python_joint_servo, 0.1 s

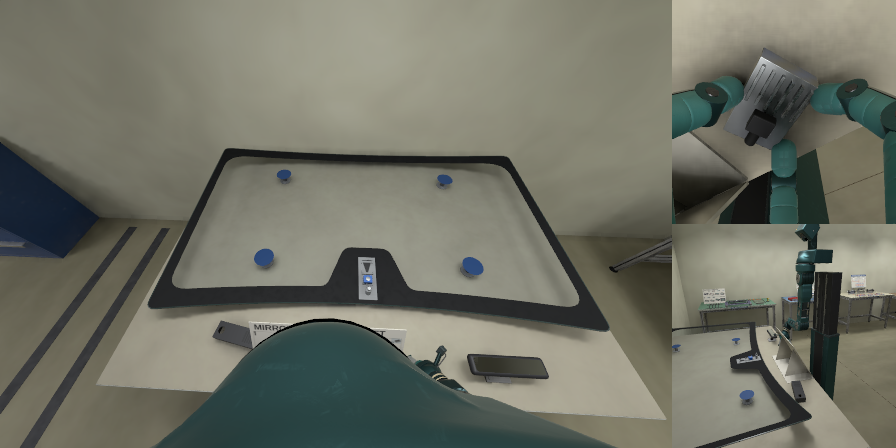R joints 98 0 87 37 -102 70, 106 -270 24, 0 0 -100, -96 -26 0, 47, tips 0 -38 152, 25 14 151, -25 14 151. Torso joints 833. Base. Camera 104 -9 900, 60 -7 -79, -12 -99 0
arm.servo_j([1.713, -0.007, 1.518, 0.644, -1.784, 1.213])
arm.gripper.move(0.047)
arm.move_thumb(0.000, -0.038, 0.152)
arm.move_index(0.025, 0.014, 0.151)
arm.move_middle(-0.025, 0.014, 0.151)
torso.move(0.833)
base.move(0.000, 0.000, 0.000)

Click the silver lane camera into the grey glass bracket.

arm.servo_j([1.713, -0.007, 1.518, 0.645, -1.784, 1.214])
arm.gripper.move(0.000)
arm.move_thumb(0.000, -0.004, 0.138)
arm.move_index(-0.007, -0.004, 0.131)
arm.move_middle(0.006, -0.004, 0.131)
